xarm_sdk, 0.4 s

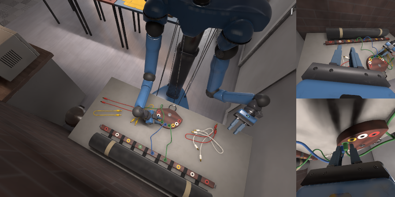R 476 21 61, -23 67 -71, -94 -33 0, 27. L 417 433 302, 85 -30 -42, -33 -94 0, 27. Base. Camera 772 80 1080, -38 -20 -90, -43 90 -1
right.set_servo_cartesian([476.1, 20.8, 60.9, -179.8, 44.9, -70.6])
right.set_gripper_position(248)
left.set_servo_cartesian([417.2, 433.0, 301.7, 179.9, -64.9, -19.2])
left.set_gripper_position(241)
base.move(0.0, 0.0, 0.0)

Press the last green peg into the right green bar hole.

right.set_servo_cartesian([502.3, -30.1, 106.7, -186.5, 44.4, -83.5])
left.set_servo_cartesian([438.5, 342.4, 275.6, 177.8, -64.5, -19.7])
base.move(0.1, 0.1, 0.0)
